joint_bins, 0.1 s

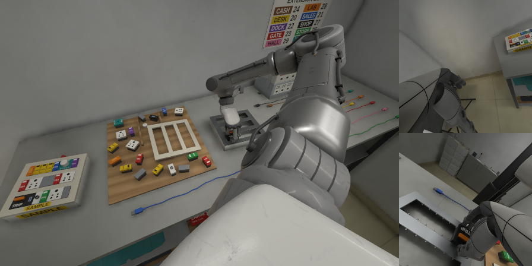R joints 22 97 -52 103 119 -84 -139, 318 -590 65, 1 0 -100, -81 59 -1, 40, tips 14 21 134, 26 77 136, 7 77 135, -11 46 60. L joints 36 137 -59 133 103 -20 18, 406 562 310, 0 0 -100, -100 0 0, 104, tips 9 10 133, 25 -112 135, 6 -113 135, -11 -113 131. Torso joints 782. Base. Head -52 46. Camera 102 -63 642, 42 -55 -72, -79 -61 0

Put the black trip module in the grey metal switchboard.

128 128 128 128 128 128 128 61 128 128 128 128 128 128 128 128 128 128 128 128 128 128 128 128 128 128 128 255 128 128 128 128 128 128 128 128 128 128 128 128 128 128 128 128 128 128
